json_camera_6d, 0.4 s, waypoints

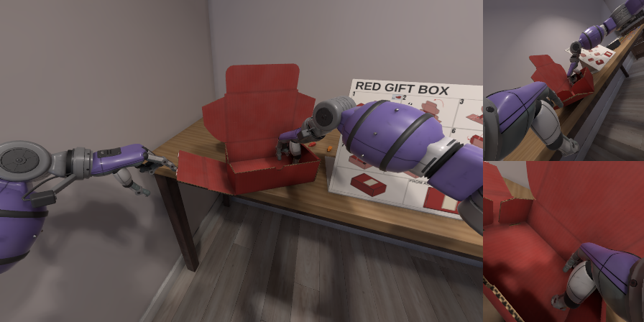R 146 4 582, -1 82 57, -47 -51 72, 34, tips 15 13 124, 15 80 126, 6 43 74, -10 40 66. L -207 46 448, 42 56 72, -72 69 -11, 50, tips 15 -2 124, 15 -91 126, 6 -44 74, -10 -40 66. Base. Head 6 34. Camera 349, 0 -83 -56
{"right": {"position": [0.146, 0.004, 0.582], "rotation": [-0.883, 0.264, -0.389, -0.470, -0.505, 0.724], "gripper": 0.034, "thumb": [0.015, 0.013, 0.124], "index": [0.015, 0.080, 0.126], "middle": [0.006, 0.043, 0.074], "ring": [-0.010, 0.040, 0.066]}, "left": {"position": [-0.207, 0.046, 0.448], "rotation": [0.556, 0.472, -0.685, -0.720, 0.685, -0.112], "gripper": 0.050, "thumb": [0.015, -0.002, 0.124], "index": [0.015, -0.091, 0.126], "middle": [0.006, -0.044, 0.074], "ring": [-0.010, -0.040, 0.066]}, "base": [0.000, 0.000, 0.000], "head": [0.099, 0.600]}

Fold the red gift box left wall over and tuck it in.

{"right": {"position": [0.147, 0.012, 0.587], "rotation": [-0.884, 0.264, -0.386, -0.467, -0.501, 0.728], "gripper": 0.035, "thumb": [0.017, 0.012, 0.125], "index": [0.015, 0.080, 0.126], "middle": [0.006, 0.043, 0.074], "ring": [-0.010, 0.040, 0.066]}, "left": {"position": [-0.158, 0.017, 0.444], "rotation": [0.562, 0.471, -0.680, -0.712, 0.694, -0.107], "gripper": 0.051, "thumb": [0.015, -0.003, 0.124], "index": [0.015, -0.091, 0.126], "middle": [0.006, -0.044, 0.074], "ring": [-0.010, -0.040, 0.066]}, "base": [0.000, 0.000, 0.000], "head": [0.098, 0.600]}
